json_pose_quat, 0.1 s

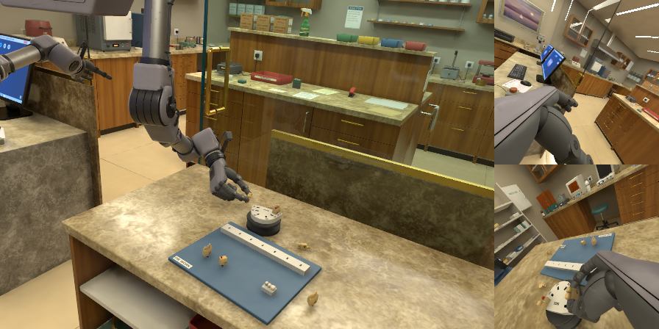R 96 -455 83, -2 -87 -49, -96 15 -23, 7, tips 14 30 124, 22 61 125, 5 45 63, -12 43 56, -28 40 51. L 422 217 310, 80 -37 -47, -43 -90 -3, 96, tips 15 12 123, 26 -105 124, 5 -106 125, -16 -106 122, -40 -102 103. Base. Camera -833 -629 580, 91 17 -39, 22 -97 9
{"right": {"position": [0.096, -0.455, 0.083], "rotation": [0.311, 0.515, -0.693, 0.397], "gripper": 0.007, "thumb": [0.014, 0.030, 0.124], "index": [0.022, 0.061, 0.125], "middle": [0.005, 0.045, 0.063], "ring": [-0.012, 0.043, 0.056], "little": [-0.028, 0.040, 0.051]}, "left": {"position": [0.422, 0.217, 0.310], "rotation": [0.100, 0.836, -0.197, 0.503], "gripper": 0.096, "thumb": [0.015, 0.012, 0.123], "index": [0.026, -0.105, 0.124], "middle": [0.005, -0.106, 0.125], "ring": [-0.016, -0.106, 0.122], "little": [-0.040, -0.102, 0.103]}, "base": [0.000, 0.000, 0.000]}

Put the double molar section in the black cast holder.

{"right": {"position": [0.096, -0.458, 0.087], "rotation": [0.341, 0.528, -0.656, 0.418], "gripper": 0.000, "thumb": [0.017, 0.037, 0.122], "index": [0.021, 0.055, 0.123]}, "left": {"position": [0.423, 0.217, 0.310]}}
